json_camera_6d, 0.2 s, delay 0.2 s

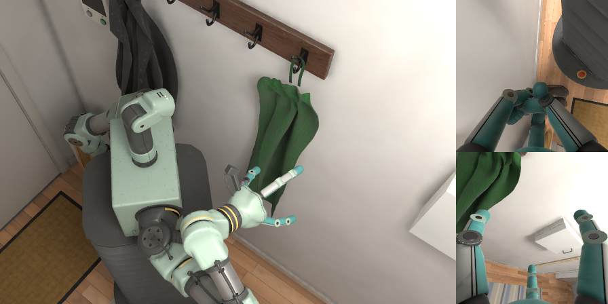R 121 81 1095, 74 -36 57, 67 43 -60, 142, tips 0 -82 147, 71 41 147, -71 41 147. L -280 151 2067, 46 35 81, -7 93 -36, 32, tips 0 -31 100, -15 6 126, 14 20 109. Camera 2516, 2 -51 -86
{"right": {"position": [0.121, 0.081, 1.095], "rotation": [0.030, -0.828, -0.561, 0.672, 0.432, -0.602], "gripper": 0.142, "thumb": [0.000, -0.082, 0.147], "index": [0.071, 0.041, 0.147], "middle": [-0.071, 0.041, 0.147]}, "left": {"position": [-0.280, 0.151, 2.067], "rotation": [0.884, -0.109, -0.455, -0.070, 0.931, -0.358], "gripper": 0.032, "thumb": [0.000, -0.031, 0.100], "index": [-0.015, 0.006, 0.126], "middle": [0.014, 0.020, 0.109]}}

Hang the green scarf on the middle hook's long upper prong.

{"right": {"position": [0.121, 0.081, 1.095], "rotation": [0.030, -0.827, -0.561, 0.673, 0.431, -0.601], "gripper": 0.142, "thumb": [0.000, -0.082, 0.147], "index": [0.071, 0.041, 0.147], "middle": [-0.071, 0.041, 0.147]}, "left": {"position": [-0.281, 0.152, 2.068], "rotation": [0.884, -0.109, -0.455, -0.070, 0.931, -0.359], "gripper": 0.017, "thumb": [0.000, -0.012, 0.127], "index": [0.002, 0.001, 0.030], "middle": [0.001, 0.004, 0.025]}}
